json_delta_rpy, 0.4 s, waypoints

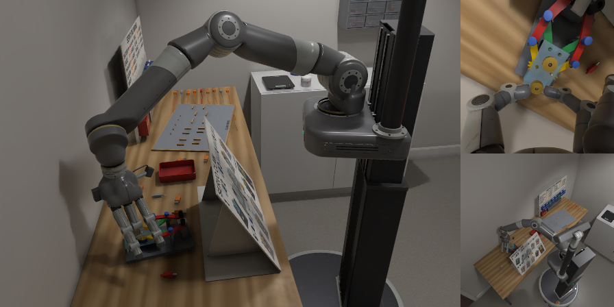R 628 400 938, -2 2 -100, -74 67 3, 22, tips 0 -24 158, 30 124 157, 0 22 161, -30 123 159. Base. Camera 222 1142 1611, 14 -86 -50, -99 -14 -4

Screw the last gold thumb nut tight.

{"arm": {"position": {"x": -0.4, "y": 0.3, "z": -0.3}, "rotation": {"roll": 0.0, "pitch": 0.1, "yaw": 16.8}, "grip": 0.09, "thumb": {"thumb_x": 0.0, "thumb_y": 2.2, "thumb_z": -1.1}, "index": {"index_x": 0.0, "index_y": -3.0, "index_z": 2.5}, "middle": {"middle_x": 0.0, "middle_y": -7.1, "middle_z": -2.3}, "ring": {"ring_x": 0.0, "ring_y": -0.1, "ring_z": -0.5}}}
